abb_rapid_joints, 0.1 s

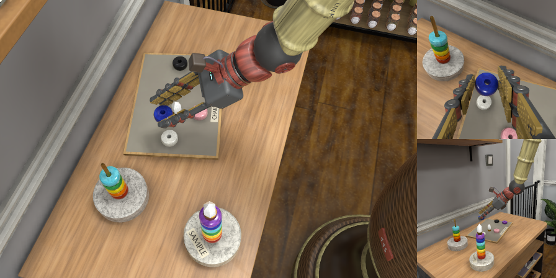R joints 36 12 49 97 132 33 7, 613 -290 161, 76 -6 -64, 8 -98 19, 40. Torso joints 249. Camera 538 169 830, -1 -50 -87, -100 9 -4
MoveAbsJ [36.3,12.5,48.7,97.0,132.4,33.0,6.6], vmax, fine, tool0;
g_MoveTo 39.5;
Set_torso [249.0];

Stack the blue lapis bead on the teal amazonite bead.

MoveAbsJ [31.9,12.8,44.5,97.0,127.1,30.6,12.4], vmax, fine, tool0;
g_MoveTo 31.1;
